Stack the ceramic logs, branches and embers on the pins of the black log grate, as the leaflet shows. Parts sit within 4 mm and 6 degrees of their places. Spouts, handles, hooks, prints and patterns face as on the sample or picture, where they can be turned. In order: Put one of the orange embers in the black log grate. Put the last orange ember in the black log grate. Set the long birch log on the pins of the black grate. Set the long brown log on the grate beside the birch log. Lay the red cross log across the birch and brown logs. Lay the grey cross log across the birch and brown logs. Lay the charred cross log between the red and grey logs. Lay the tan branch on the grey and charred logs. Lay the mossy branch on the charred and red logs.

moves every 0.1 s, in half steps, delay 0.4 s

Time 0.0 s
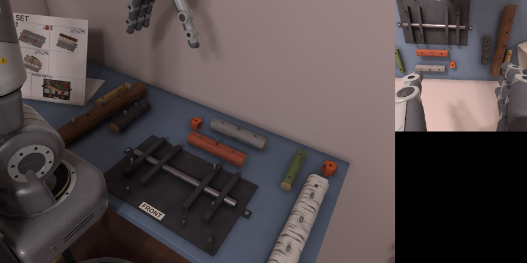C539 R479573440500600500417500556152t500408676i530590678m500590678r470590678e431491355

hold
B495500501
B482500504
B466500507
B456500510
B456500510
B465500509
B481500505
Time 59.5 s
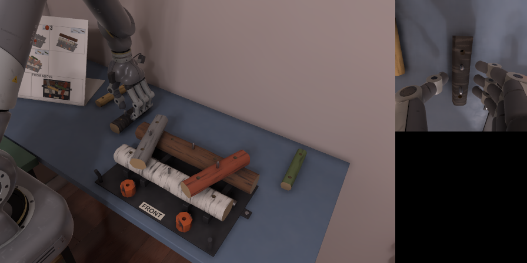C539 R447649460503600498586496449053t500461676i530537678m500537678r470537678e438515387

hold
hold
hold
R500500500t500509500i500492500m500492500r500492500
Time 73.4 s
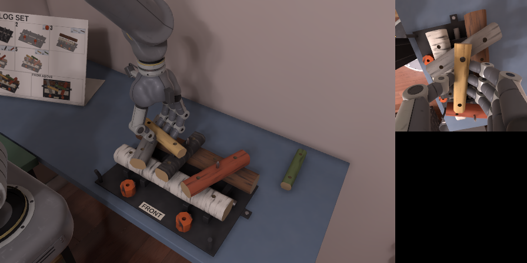C539 R478622398503600503574496567024t500476675i530523677m500523677r470523678e425492337

R500508500
R500508500
R500508500
hold
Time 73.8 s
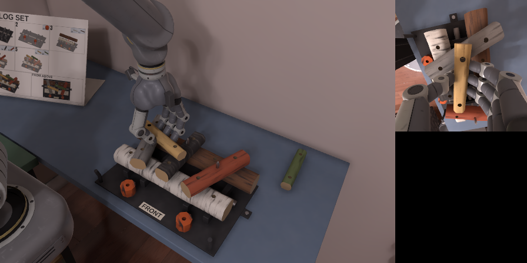C539 R478624398503600503574496567024t500476675i530523677m500523677r470523678e426492338

hold
Rt500514495i500492498m500493498r500492497
Rt500505498i500497499m500497499r500497499
R500498500t500499500i500501500m500501500r500501500
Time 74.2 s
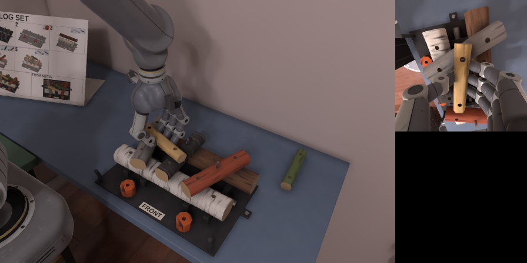C539 R478626398503600503574496567024t500476675i530523677m500523677r470523678e427492339

R500496500t500498500i500502500m500502500r500502500
R500488500t500497500i500503500m500503500r500503500
R503474499500502500500t500496500i500504500m500504500r500504500
R519452499500508500500t500494500i500505500m500505500r500506500
R539438500500516500500m500505500
R573452501500528500500i500503500
R603478502500540500500i500502501
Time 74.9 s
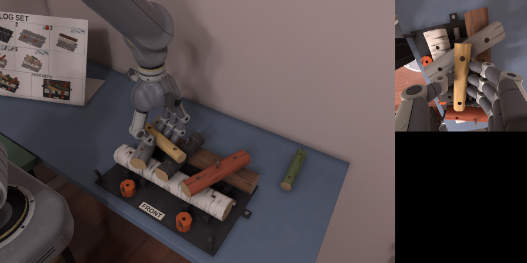C539 R478623398504600503574496567030t500472675i530526677m500526678r470526678e425492337

R618504504499546502500t500499501
R619520502500546500500
R618524504501544498500e593532527
R618524504501544498500e592538526
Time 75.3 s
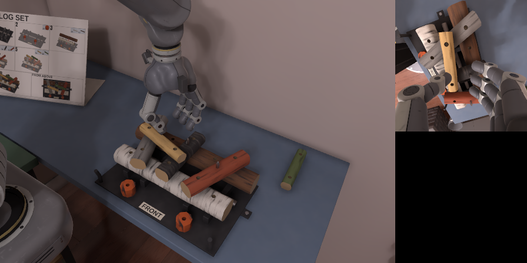C539 R490613398504600502584495554039t500468675i530530677m500530678r470530678e425492337

R621526503501546498500
R620526505499546497500
R617526506499546497500
R617532506501544498500
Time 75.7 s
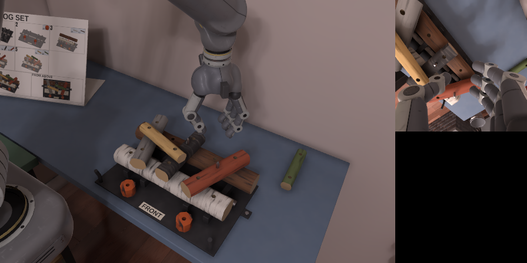C539 R519617399503600501598497518040t500467676i530531678m500531678r470531678e450500344

R614546504501542498500
R607562503501540498500
R599574505502538497500
R590578504500534496500
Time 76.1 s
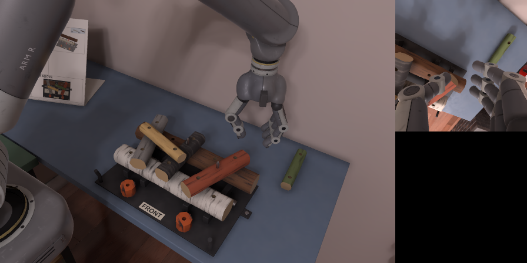C539 R546623400503600499598497483040t500467676i530531678m500531678r470531678e468512352

R565562503499524497500
R539538504501514498500
R518514501502506497500
hold
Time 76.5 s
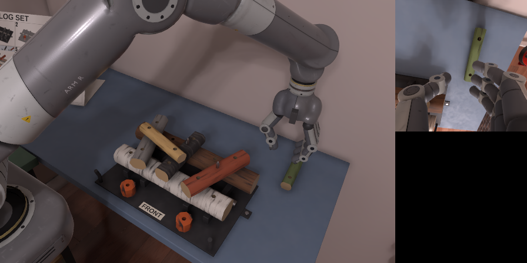C539 R568638400503600498589496455040t500467676i530531678m500531678r470531678e484531360

hold
hold
hold
R502516501
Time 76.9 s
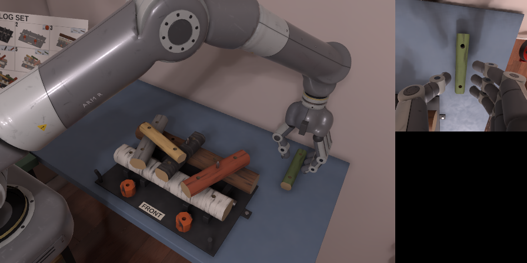C539 R573643400503600498586496449040t500467676i530531678m500531678r470531678e488538361

R503532502500502500500
R502542501
R503540499e514520496
R501532498
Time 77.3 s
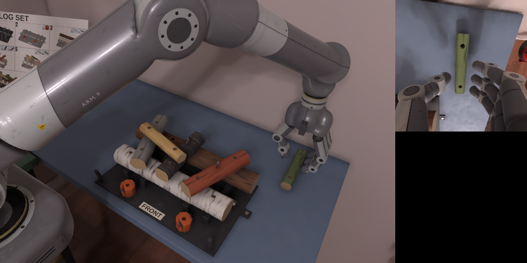C539 R573643400504600498586496449040t500467676i530531678m500531678r470531678e488537361

R501520498
hold
hold
R500500500
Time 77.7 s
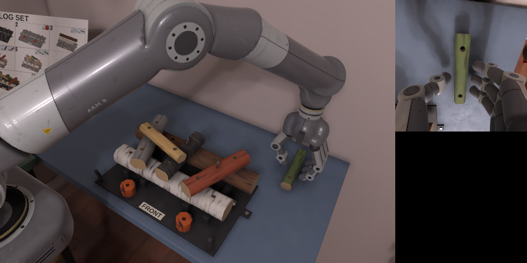C539 R574652401503600498586496448040t500467676i530531678m500531678r470531678e490542362

hold
hold
hold
R500500500t500509500i500491500m500493501r500492500
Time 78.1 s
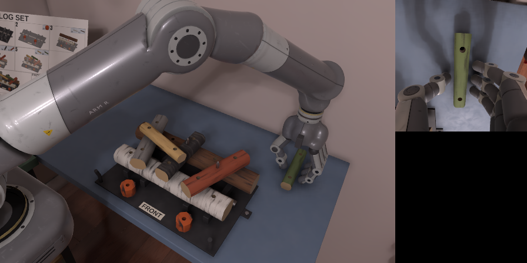C539 R574654400504600498586496449040t500467676i530531678m500531678r470531678e491543362

Rt500513500i500488500m500489501r500488500
R500502500i500488500m500489500r500488500
R500502500t500503498i500499499m500499499r500499499
R500504500t500509496i500497498m500498498r500498498
Rt500517493i500493497m500495497r500494497
Rt500519492i500491497m500492497r500491497
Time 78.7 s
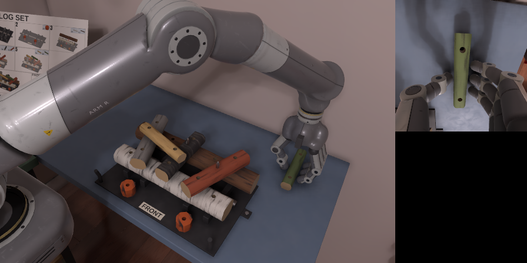C539 R574654401504600498586496449030t500473676i530525678m500526678r470525678e491543362

Rt500519492i500490496m500492497r500490497
R500500500t500519492i500488496m500490497r500488496
R500490500t500519493
R498474499500498500500
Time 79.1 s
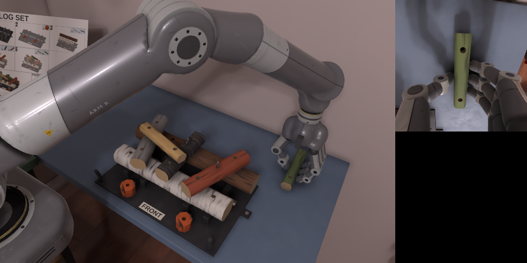C539 R574654401504600498586496449025t500476675i530523678m500524678r470524678e491543362

R488440497500494500500
R474412494500486500500
R449400489500472500500
R424404483500458500500
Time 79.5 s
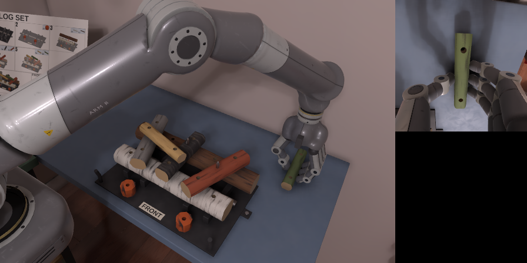C539 R574653401504600498586496449024t500476675i530523678m500524677r470524678e491542361

R407412480499450502500
R398424477499444502500
R389448477499438502500
R381468474499436502500
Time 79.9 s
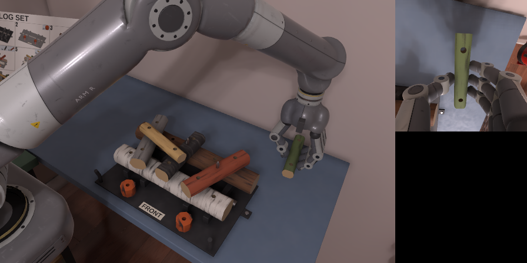C539 R565635399505600499593495463024t500476675i530523678m500524677r470524677e480524356

R376480474499434502500
R378484475498434503500
R381490474498434503500
R390496478499438502500
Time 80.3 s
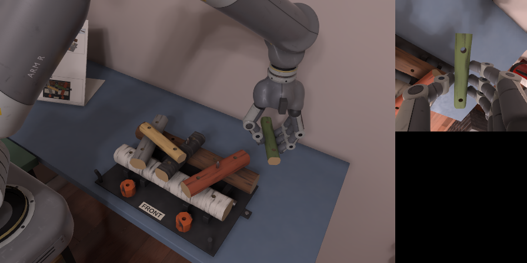C539 R546621394505600501600495500024t500476675i530523678m500524677r470524677e466509348

R420506483499456502500
R452514491500476504500
R481514496500490504500
R496506500499496502500
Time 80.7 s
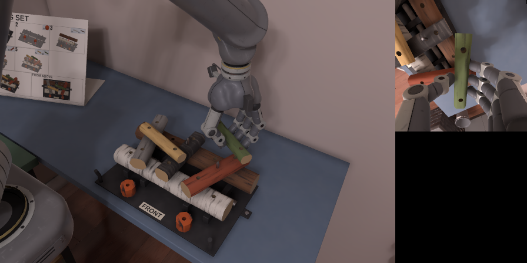C539 R519618389505600502587495548024t500476675i530523678m500524677r470524677e446497339

hold
hold
hold
hold
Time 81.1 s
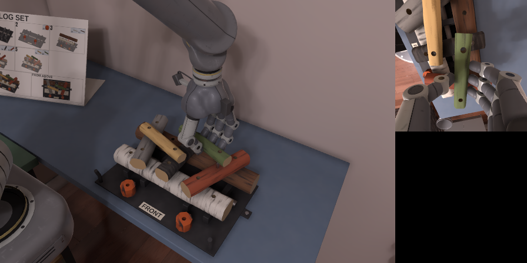C539 R507620386503600503574496567024t500476675i530523678m500523677r470524677e439495337

R498500499
R498504496501502498500
R498506496
R498508499
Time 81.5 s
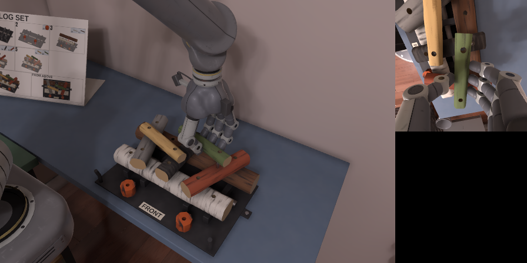C539 R507620386503600503574496567024t500476675i530523678m500523677r470524677e439495337

R500508500
R500510500
R500510500
R500510500
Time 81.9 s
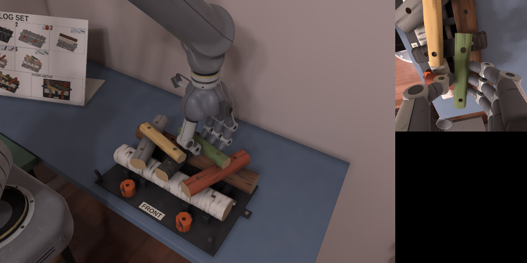C539 R507621386504600503575495566024t500476675i530523678m500523677r470524677e438495337

R500508500
R500508500
R500508500
R500510500
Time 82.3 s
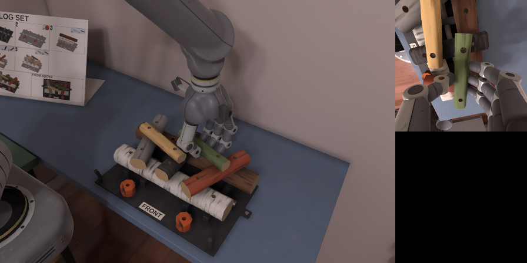C539 R507623386504600503575495566024t500476675i530523678m500523677r470524677e440495337

R500508500
hold
hold
Rt500510497i500494498m500495499r500494498
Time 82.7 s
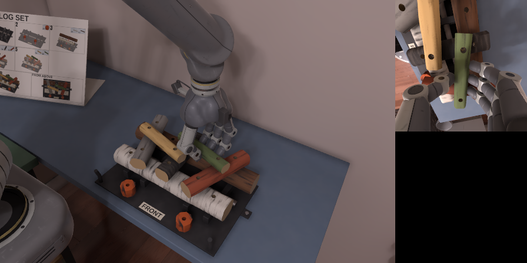C539 R507626386504600503575495566024t500476675i530523678m500523677r470524677e441496338

R500498500t500499500i500499500m500499500r500499500
Rt500499500i500502500m500502500r500502500
R500496500t500498500i500503500m500503500r500503500
R501486498t500497500i500504500m500504500r500504500
R505470496t500491500i500508500m500508500r500508500
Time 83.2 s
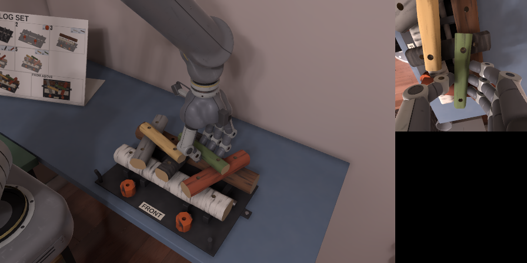C539 R507626386504600503575495566025t500475676i530523678m500524678r470524678e442496338

R521442487
R544420477
R570422467
R591436459i500501500e532508484
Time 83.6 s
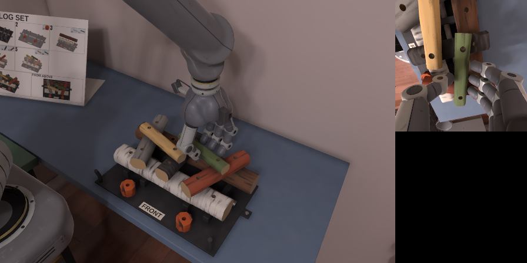C539 R507624386504600503575495566031t500473676i530527678m500527678r470527678e441495337

R600446456t500499500i500501500
R594452458
R565466473
R537480484
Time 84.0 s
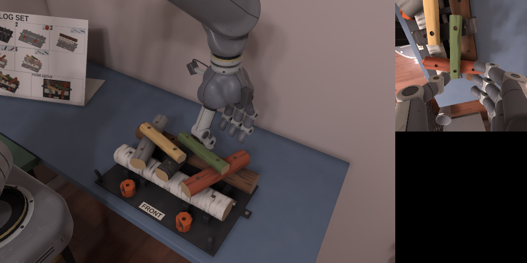C539 R518608380504600503575495566045t500465676i530533678m500533678r470533678e438494335

R516492493
hold
hold
hold
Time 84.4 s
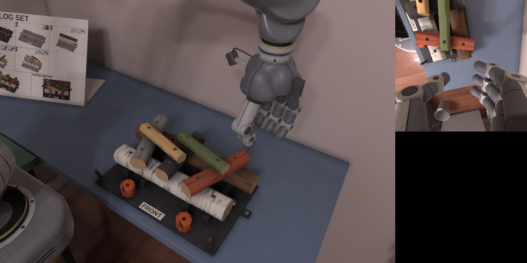C539 R536598372504600503575495566045t500465676i530533678m500533678r470533678e448497333

hold
hold
hold
hold
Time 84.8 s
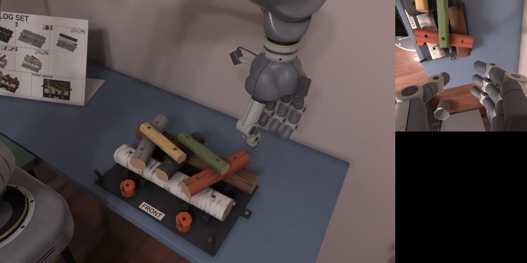C539 R537598372504600503575495566045t500465676i530533678m500533678r470533678e448497333

hold
hold
hold
hold
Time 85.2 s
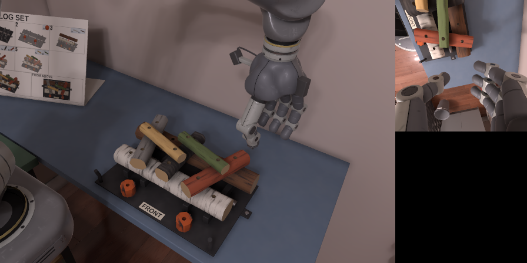C539 R537598372504600503575495566045t500465676i530533678m500533678r470533678e448497333

hold
hold
hold
hold
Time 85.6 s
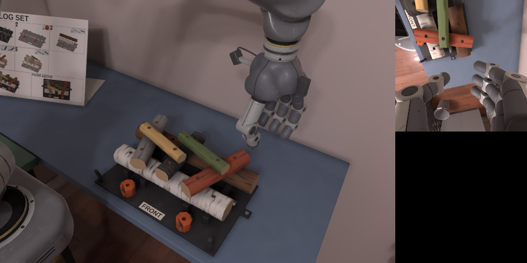C539 R537598372504600503575495566045t500465676i530533678m500533678r470533678e448497333

done
